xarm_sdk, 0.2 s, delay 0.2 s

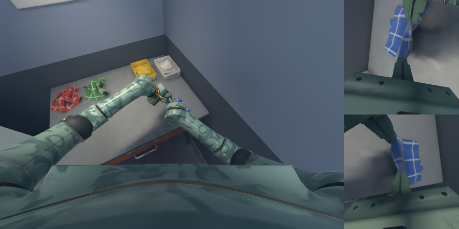R 438 -24 879, 51 -3 -86, 50 -80 33, 2. L 522 35 880, 24 -44 -87, -48 73 -50, 2. Base. Head 0 60. Camera 109 0 1435, 50 0 -87, 0 -100 0
right.set_servo_cartesian([438.0, -24.5, 879.1, 158.8, -23.0, 40.8])
right.set_gripper_position(18)
left.set_servo_cartesian([522.0, 35.2, 879.9, -150.1, -2.2, -148.0])
left.set_gripper_position(18)
base.move(0.0, 0.0, 0.0)
head.move(0.0, 60.1)

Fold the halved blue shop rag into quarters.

right.set_servo_cartesian([414.6, 10.8, 839.3, 149.8, -23.4, 45.4])
right.set_gripper_position(0)
left.set_servo_cartesian([499.3, 69.9, 838.5, -142.7, -2.0, -148.3])
left.set_gripper_position(0)
base.move(-0.1, 0.0, 0.0)
